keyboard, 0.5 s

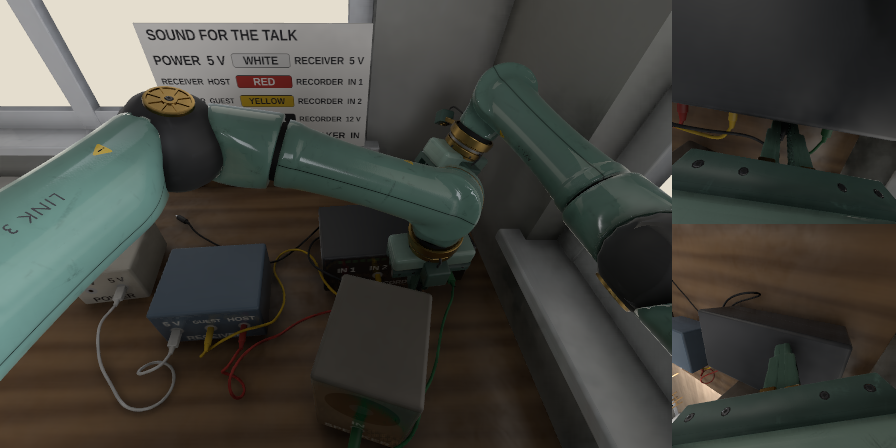R 155 374 435, -40 92 -4, 83 38 40, 0. L 139 437 304, 6 99 15, 99 -8 9, 10. Base. Head 13 45. Camera 1264, 0 70 71, 100 0 0

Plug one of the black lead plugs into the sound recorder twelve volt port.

L> a1 f1 w7 x10
